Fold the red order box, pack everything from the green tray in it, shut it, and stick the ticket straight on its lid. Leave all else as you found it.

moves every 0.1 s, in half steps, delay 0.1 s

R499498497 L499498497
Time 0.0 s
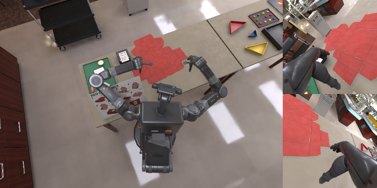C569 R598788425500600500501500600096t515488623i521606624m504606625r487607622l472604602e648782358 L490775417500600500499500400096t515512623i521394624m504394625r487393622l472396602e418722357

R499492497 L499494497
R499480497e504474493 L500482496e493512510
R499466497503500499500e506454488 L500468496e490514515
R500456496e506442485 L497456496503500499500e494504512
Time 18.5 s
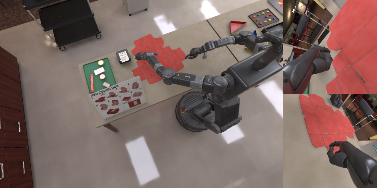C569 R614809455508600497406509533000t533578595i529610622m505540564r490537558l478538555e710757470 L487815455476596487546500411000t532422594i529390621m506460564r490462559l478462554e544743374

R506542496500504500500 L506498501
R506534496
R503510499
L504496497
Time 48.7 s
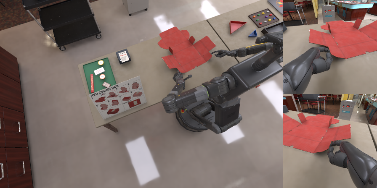C569 R676818461450583476455499589000t533578595i530615619m505540564r490537558l478538555e780742444 L586818411547583529550501414000t532422594i530386620m506460564r490462559l478462554e541737320

Ri505491503 Li505508503
Ri504490503 Li504509503
Ri503489503 L512508504496506498500i503509503
R488504492i502489504 L513504505i502509503
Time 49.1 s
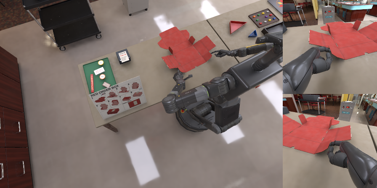C569 R676818461449583476455498589000t533578595i531614620m505540564r490537558l478538555e780742444 L586818412548583530551502414000t532422594i532387620m506460564r490462559l478462554e541737320

R484494487 L519494507496508500500i501510504
R475484483497492492500 L526486511494508504500i501511504
R472482481499494488500i501489504 L529484513490506506500i500511504e493500528
R470486480504490488500 L531486514491508509500i500512504e491502531
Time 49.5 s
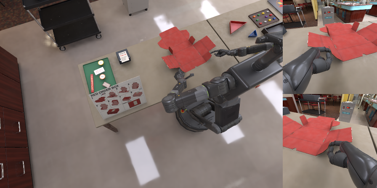C569 R673814459451584477454498589000t533578595i533613620m505540564r490537558l478538555e779742446 L589814413546584529550502413000t532422594i533387620m506460564r490462559l478462554e541737322

R472494484508482488500i499487504 L528494515495516513500
R474500484513476489500 L526502516498524517500i499512504
R470508484514472489500i496488504 L528508516498528517500i496513504
R468514484514470489500i495486505e466516527 L529514517497530519500i495512504
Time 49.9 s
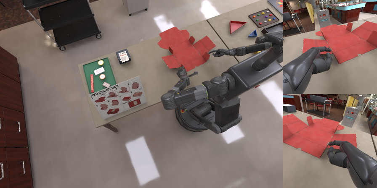C569 R667812457458588480443491581000t533578595i536614619m505540564r490537558l478538555e775745448 L594811417540588525538509408000t532422594i535387620m506460564r490462559l478462554e540739327

R467518485514472487500i493485505 L528518519497528519500i494513505
R464512491514472489500 L525512526502528519500i498505501
R468516492514472489500i498496501 L524516524502528519500i498500500
R468520492514476489500i498498500 L525520522500524518500i499497499
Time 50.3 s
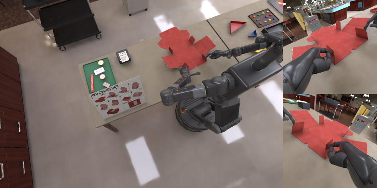C569 R660816455468593483427488567000t533578595i528599624m505540564r490537558l478538555e768748454 L599815421531593518516513402000t532422594i528401624m506460564r490462559l478462554e539742336

R470524489512484490500i499500500 L526524520497516514500i499497499
R474526489508492488500i499503499 L523528516495508513500i500496499
R479526489506496488500 L520526513494502512500i500496499
R484522492506500488500i500504499 L516522508494500512500i500498499
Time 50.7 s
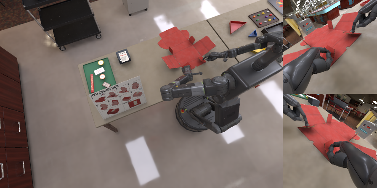C569 R655821453477597487421489560000t533578595i527600624m505540564r490537558l478538555e760754458 L604821425523597513508511401000t532422594i528396623m506460564r490462559l478462554e540748345

R489516495506500492500i501505499 L511516505495500509500i500497499
R495500497505500496500i501506499 L505500503497500505500i501496499
R503460499502496496500i502507498 L499458497497504505500i501494498e490470506
R512422504502492496500i502507498 L488422492497508505500i501495498e481442493
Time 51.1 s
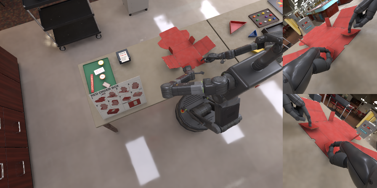C569 R654820452482598490420491559000t533578595i528606623m505540564r490537558l478538555e757755459 L605820425518598510506509401000t532422594i528392622m506460564r490462559l478462554e540747349

R527410523505492496500i502507497 L467412490499508506500e479428471
R538416540505492496500i500502499 L446418490499508506500i501500500
R544430554503490495500i500499500 L430430491498510504500
R548440560502490496500 L423440492498510504500i500501501
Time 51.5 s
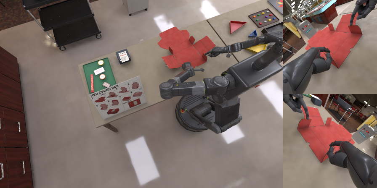C569 R661803459486599492416492553000t533578595i529611621m505540564r490537558l478538555e766739460 L595803423514599508499508400000t532422594i529390621m506460564r490462559l478462554e536732340

R544450559504492497500 L429450495498508504500
R535462545 L445462497498506504500
R519480523501498498500 L470480498
R505494507 L491494500
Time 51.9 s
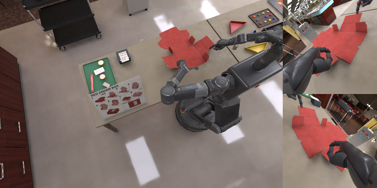C569 R669795469487599493414492550000t533578595i529610621m505540564r490537558l478538555e773731456 L583795422512599507495508400000t532422594i529390622m506460564r490462559l478462554e537724330

L499500502500500500500
hold
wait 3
Lt503499500i500497498m500500502
Lt513494499i500486493m500501521r500502511l500501503
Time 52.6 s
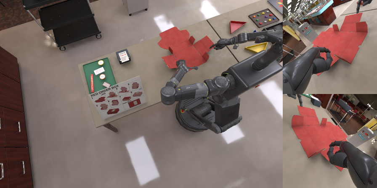C569 R669795469488599493413493550000t533578595i529610621m505540564r490537558l478538555e772731456 L583795422512599507495508400000t533422594i529390622m506460564r490462559l478462554e537725330

Lt519486493i499479488m499471556r499492542l499500523
Lt520480486i498472479m499414554r494445561l491474547
Lt513480481m499391521r493398533l482428538
Lt505486483i499488488m500417489r494405503l482419511
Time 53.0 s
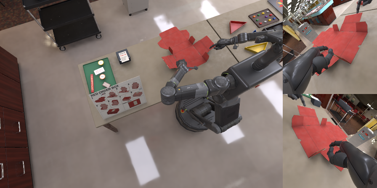C569 R669795469488599493413493550000t533578595i529610621m505540564r490537558l478538555e772731456 L583795422512599507495508400004t555407587i527365606m504412628r488439614l476455591e537725330

Lt498493491i500495494l487443489
Lm500490491r499484489l499479488
Lt499500501m500492492r499493493l501492493
Rt500497504i499500501m500500502 Lt499500501m500494494r499494494l501494494
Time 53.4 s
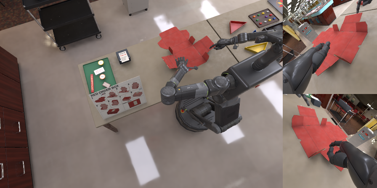C569 R669795469488599493413493550000t533578595i529610621m505540564r490537558l478538555e772731456 L583795422512599507495508400027t555396574i527357597m504352607r483361603l460382591e537725330

Rt498479520i497499502m500498515r500498507l500499502 Lm500496496r500495495
Rt493453530i494494503m499516546r500501532l502494516 Lt500499499
Rt489431527i493495503m499544558r498535561l499510544
Rt487436513i495497501m499565544r497561556l493546551
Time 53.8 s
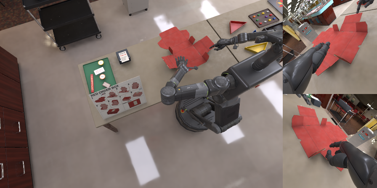C569 R669795469488599493413493550009t529550619i525607624m505542594r490534577l479533564e772731456 L583795422512599507495508400030t555396575i527357597m504347602r482355597l460377585e537725330

Rt488455501m499553518r498569531l492570531
Rt492474496l496553508
Rt496486496m500511499r500517498l499529493
Rr500505498l500510496
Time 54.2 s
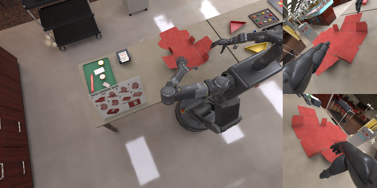C569 R669795469488599493413493550096t516493625i521606624m504603625r488604623l472597606e772731456 L583795422512599507495508400029t556396574i527357597m504347602r483355597l460377585e537725330

R498498499502496501500t499504500i500492501m500496500r500499499l500486504 L504498506497502501500
R490500497507484499500t500512501i500486501m500489500r500493500l500494503 L514500534493512505500
R484502496513474497500t500517501i500484501m500488500r500488500l501492504 L524500562486522511500e490488607
R481502497515468497500t500514500i500487500m500488500r500488500l500497500 L532500577482528513500e497478633
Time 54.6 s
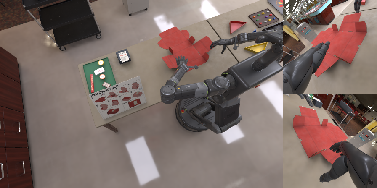C569 R667795468489599496410491542085t515497624i521595625m504598625r488601622l473590609e771731457 L585795426510599503489504401029t556396574i527357597m504347602r483355597l460377585e536724342

R482502495515468497500t500513500i500487500m500488500r500489500l500490501 L533500580482528513500
R481502493517468498500t500513500i500487500m500488500r500488500l500487501 L535500581482528513500
R482502491517466498500t500514500i500487500m500488500r500488500l500489500 L535502576482530513500
R482500491517466498500t500511500i500488500m500488500r500488500l500490500e479490519 L535510572483528511500
